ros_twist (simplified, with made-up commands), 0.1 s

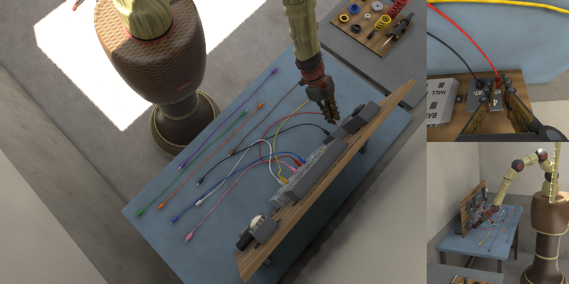R 613 430 92, 69 15 -71, -19 98 2, 12. Base. Camera 679 -135 1046, -25 12 -96, 55 83 -4

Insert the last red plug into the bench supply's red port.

twist: {linear: {x: -0.001, y: -0.001, z: -0.007}, angular: {x: 0.08, y: -0.35, z: 0.00}}
gripper: {position: 0.000}
cmd_vel: {linear: {x: 0.000, y: 0.000}, angular: {z: 0.00}}
